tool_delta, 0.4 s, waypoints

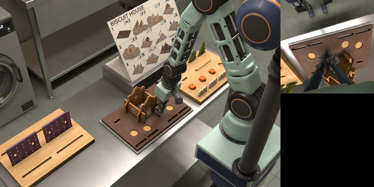R 88 1127 1049, -15 98 14, -71 -1 -71, 7. Base. Camera 1196, 0 70 71, 100 0 0

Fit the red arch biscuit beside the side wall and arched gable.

R500500500499501500506 B500500500
